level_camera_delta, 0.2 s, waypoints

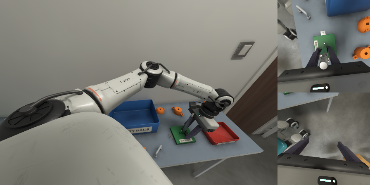R 497 237 -108, 0 100 0, 97 0 -23, 128. L 264 493 272, -24 97 -3, -12 0 99, 38. Base. Head 52 38. Camera 526, 0 61 79, 100 0 0

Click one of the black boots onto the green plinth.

R501500501500500500500 L500501500500500500490 B500500500
